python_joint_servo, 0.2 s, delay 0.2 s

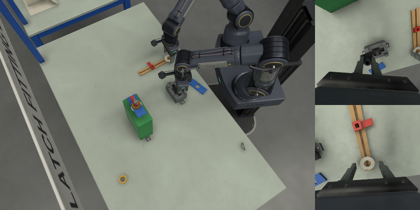R joints -6 38 19 100 -36 58 28, 452 -79 34, 0 1 -100, 31 -95 -1, 68. L joints -28 20 -19 98 -15 67 16, 441 178 134, 0 0 -100, -1 -100 0, 21. Torso joints 492. Base. Camera 611 711 1158, -5 -41 -91, -99 11 1
right.servo_j([-0.113, 0.657, 0.335, 1.746, -0.628, 1.007, 0.490])
right.gripper.move(0.068)
left.servo_j([-0.485, 0.357, -0.324, 1.708, -0.254, 1.172, 0.273])
left.gripper.move(0.021)
torso.move(0.492)
base.move(0.000, 0.000, 0.000)

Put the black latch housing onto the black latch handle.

right.servo_j([-0.117, 0.655, 0.334, 1.747, -0.631, 1.007, 0.494])
left.servo_j([-0.531, 0.413, -0.278, 1.719, -0.249, 1.130, 0.294])
left.gripper.move(0.011)
